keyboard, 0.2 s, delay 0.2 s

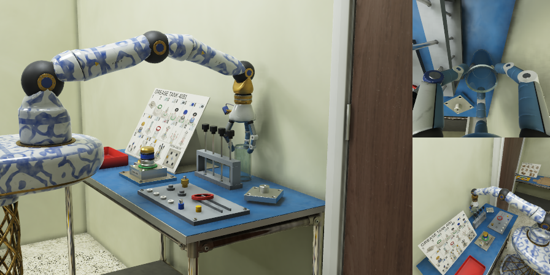R 122 369 1780, 0 100 2, 99 0 13, 55, tips 0 -34 147, 31 18 147, -32 18 147. Base. Camera 472, 0 19 98, 100 0 0

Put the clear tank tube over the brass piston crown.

> r2 x19 thumb 0 11 -5 index -12 -7 -8 middle 12 -7 -8
